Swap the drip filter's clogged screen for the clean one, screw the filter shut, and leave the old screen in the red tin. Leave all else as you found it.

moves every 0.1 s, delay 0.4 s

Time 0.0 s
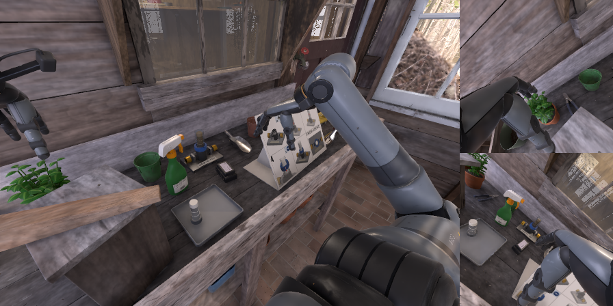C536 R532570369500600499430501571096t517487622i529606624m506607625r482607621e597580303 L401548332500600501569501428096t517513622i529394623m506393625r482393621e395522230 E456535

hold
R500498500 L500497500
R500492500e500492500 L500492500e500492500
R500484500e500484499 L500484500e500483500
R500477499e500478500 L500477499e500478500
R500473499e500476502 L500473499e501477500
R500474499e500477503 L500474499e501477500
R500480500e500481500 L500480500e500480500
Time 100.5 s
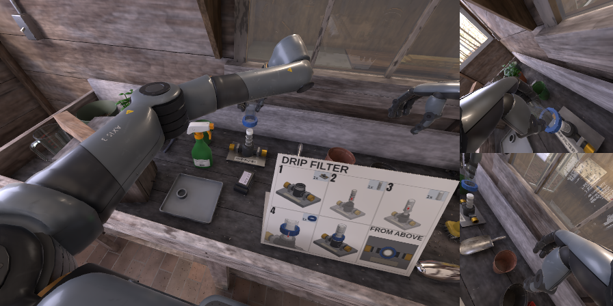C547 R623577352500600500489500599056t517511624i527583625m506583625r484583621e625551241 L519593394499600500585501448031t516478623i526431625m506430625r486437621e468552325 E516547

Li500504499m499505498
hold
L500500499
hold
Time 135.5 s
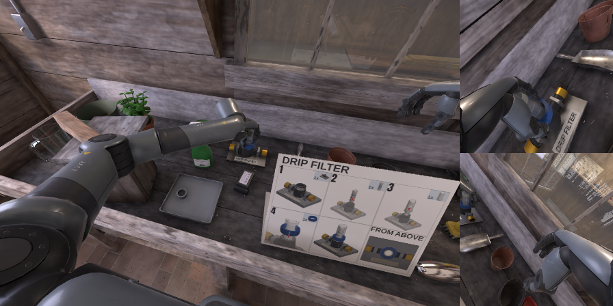C547 R625576351500600500490500600056t517511624i527583625m506583625r484583621e626550240 L519634393499600500422499438048t517485623i527420625m506420625r485428621e432575320 E516547

hold
L498500500
L499500500
Lt500488499m500508498
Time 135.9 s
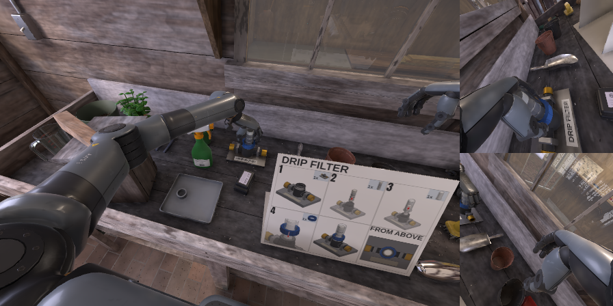C547 R625576351500600500490500600056t517511624i527583625m506583625r484583621e625550241 L519634393500600499401500486048t517485623i527421625m506421625r485428621e441572323 E516547

Lt500495500i500504500m500503500
L499500500501500500500t500501500i500499500m500499500
Lr500499500
Lt500501500i500498500m500498500r500498500
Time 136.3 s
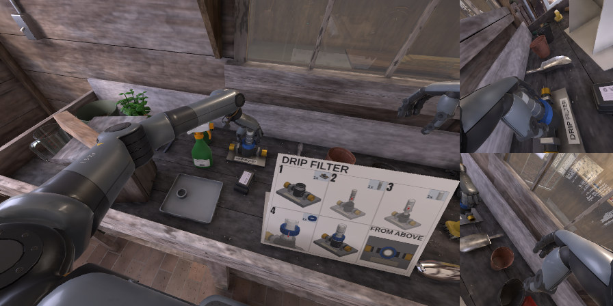C547 R625576351500600500490500600056t517511624i527583625m506583625r484583621e625550241 L519634393500600499401500488049t517485623i527421625m506420625r485428621e442572323 E516547

L499500500500498500500t500502500i500498500m500498500r500497500
L499500500500496500500t500504500i500497500m500497500r500495500
L499501500500486501500t500509500i501491500m500492499r499487500
L499501499500471501500t500509500i501491500m500492499r499486500
L501500498500463500500i500495500r499488500e475509491
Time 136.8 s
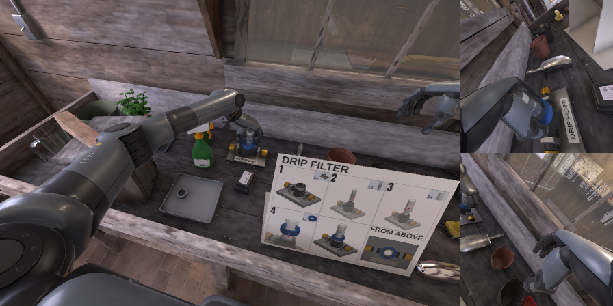C547 R625576351500600500490500600056t517511624i527583625m506583625r484583621e626550241 L519634393500600500401500488053t517487623i527418625m506418626r485426621e441572323 E516547

L501500498500460499500e484519489
L502500499500458499500
L502500499500454499500
L502500500500450500500
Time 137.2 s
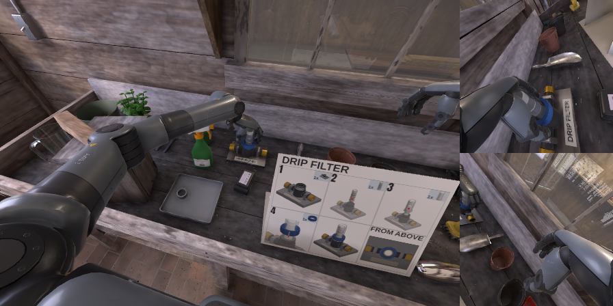C547 R625576351500600500490500600056t517511624i527583625m506583625r484583621e626550241 L518634393499600499412499452071t517496623i528409625m506409625r484411621e434573321 E516547

L502500500500447500500
L501500500500446501500
L501500501500445501500e548506500
L501501501500445501500
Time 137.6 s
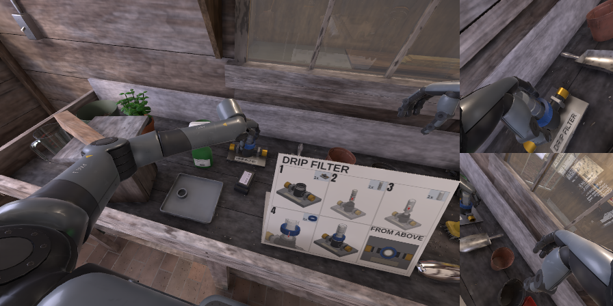C547 R625576351500600500490500600056t517511624i527583625m506583625r484583621e626550241 L519634393500600499453499412072t517497623i528409625m506409625r483409621e435582318 E516547

L501501501500447501500
L501501500499450501500e563483497
L501501499499458502500e556472497
L500500499500476501500
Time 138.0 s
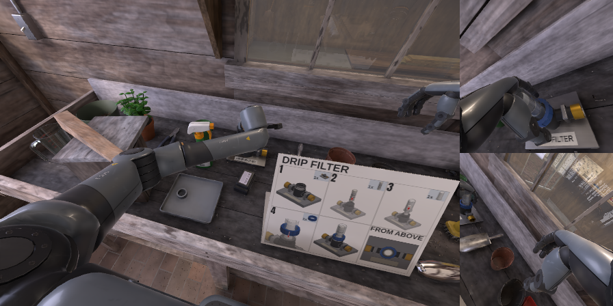C547 R625576351500600500490500600056t517511624i527583625m506583625r484583621e626550241 L519634393501600500541499409072t517497623i528409625m506409625r483409621e454585317 E516547

L499500499
L498500499500499500500
hold
Lt500498500m500501500
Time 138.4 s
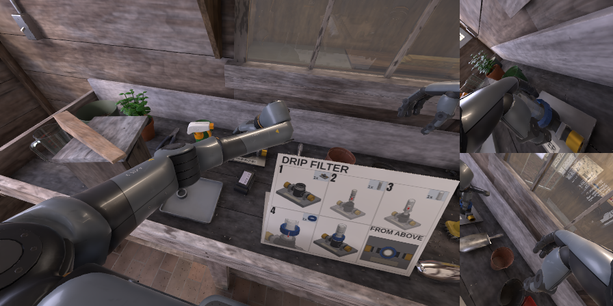C547 R625576351500600500490500600056t517511624i527583625m506583625r484583621e625550241 L520634393500600500583500445072t517497623i528409625m506409625r483409621e475577316 E516547

Lt500492500i499506500m500507500r500506500
Lt500487500i499511500m500512500r501511500
Lt500488500i499511500m500512500r501511499
Lt500496500i499510500m500506500r501510499
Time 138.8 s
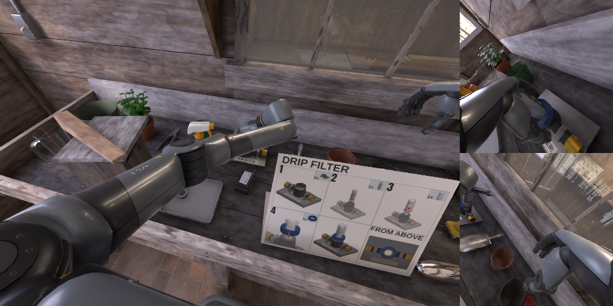C547 R625576351500600500490500600056t517511624i527583625m506583625r484583621e626550241 L520633393500600500585500447072t517497623i528409625m506409625r483409621e475577316 E516547

Lt500502500i500500499r500505500
Lt500497500i500501500r500503500
Lt501490499i500504499m500502499
L500500500500501500500t501485498i499508499m500504499
